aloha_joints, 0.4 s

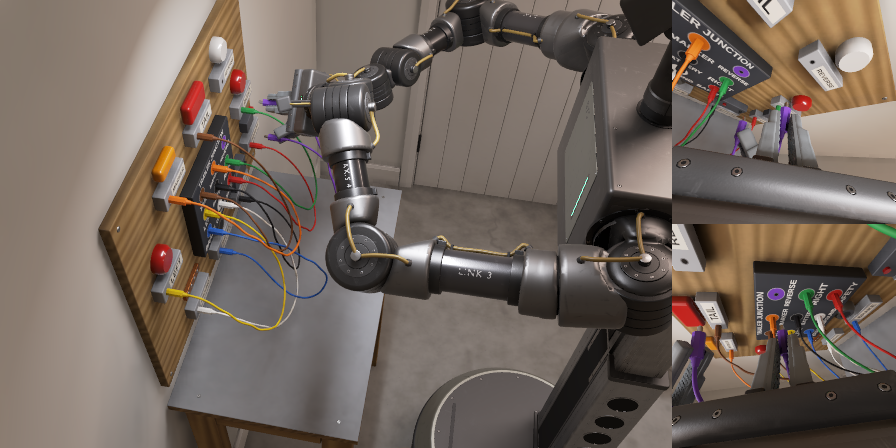R joints 61 44 -76 107 -4 -25 -34, 661 -120 1223, 77 61 -21, 1 -34 -94, 11. L joints 78 1 -57 87 -65 -57 -22, 666 -103 1317, 77 -41 -49, 0 -77 64, 11. Torso joints 929. Base. Camera 371 859 2198, 11 -62 -78, -98 -19 1
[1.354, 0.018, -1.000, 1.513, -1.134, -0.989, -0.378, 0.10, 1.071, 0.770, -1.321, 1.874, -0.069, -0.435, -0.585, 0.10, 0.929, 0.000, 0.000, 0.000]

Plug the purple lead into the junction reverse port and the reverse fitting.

[1.380, 0.003, -1.016, 1.435, -1.061, -0.952, -0.449, 0.00, 1.086, 0.727, -1.318, 1.812, -0.082, -0.418, -0.584, 0.00, 0.929, 0.000, 0.000, 0.000]
